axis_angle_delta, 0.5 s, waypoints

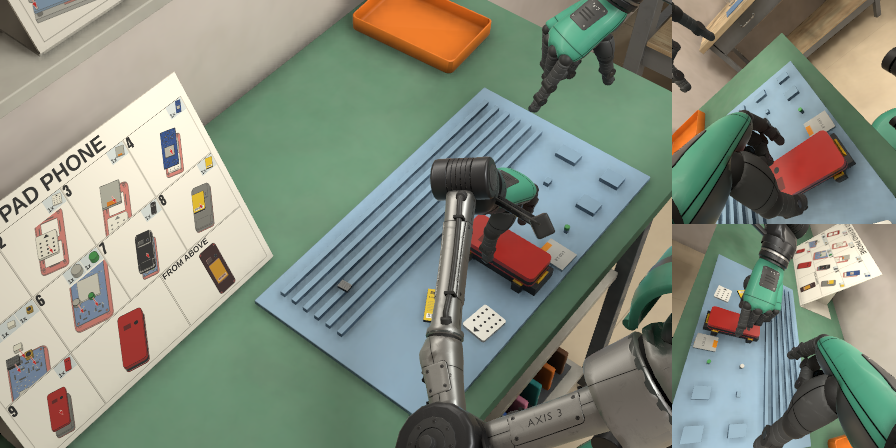R 399 -166 179, -2 -1 -100, 42 91 -2, 72, tips 15 -12 123, 15 106 124, 6 44 74, -10 40 67, -22 39 60. L 368 14 63, 0 0 -100, 1 100 0, 45, tips 15 -6 125, 15 -88 125, 6 -44 74, -10 -40 66, -21 -39 60. Base. Camera -29 835 1180, 41 -48 -78, -77 -64 -1

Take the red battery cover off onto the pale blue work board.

right position: 0.0 0.0 0.0; gripper: 7.2; thumb: 0.0 0.0 0.0; index: 0.0 0.0 0.0; middle: 0.0 0.0 0.1; ring: 0.0 -0.1 0.0; little: 0.0 0.0 0.0
left position: -0.1 0.0 -1.8; rotation: -0.77 0.59 0.25 0.1; gripper: 4.5; thumb: 0.0 0.0 0.0; index: 0.0 0.0 0.0; middle: 0.0 0.0 0.0; little: 0.0 0.0 0.0
base: 0.0 0.0 0.0
